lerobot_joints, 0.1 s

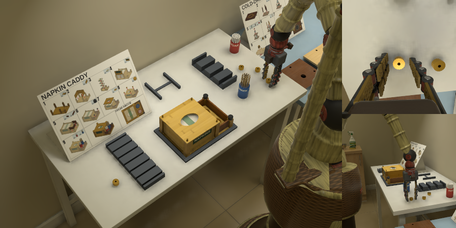R joints 13 30 32 93 0 24 -116, 564 -127 25, 1 0 -100, 98 21 1, 45. Torso joints 291. Base. Camera -621 863 1447, 61 -25 -75, -38 -92 0
{"j1.pos": 13.5, "j2.pos": 30.2, "j3.pos": 31.7, "j4.pos": 93.4, "j5.pos": 0.2, "j6.pos": 23.6, "j7.pos": -115.9, "grip.pos": 34, "t1.pos": 290.6, "forward.pos": 0.0, "left.pos": 0.0, "turn_left.pos": 0.0}

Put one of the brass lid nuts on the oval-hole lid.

{"j1.pos": 13.5, "j2.pos": 30.2, "j3.pos": 31.7, "j4.pos": 93.4, "j5.pos": 0.2, "j6.pos": 23.6, "j7.pos": -115.9, "grip.pos": 10, "t1.pos": 290.6, "forward.pos": 0.0, "left.pos": 0.0, "turn_left.pos": 0.0}
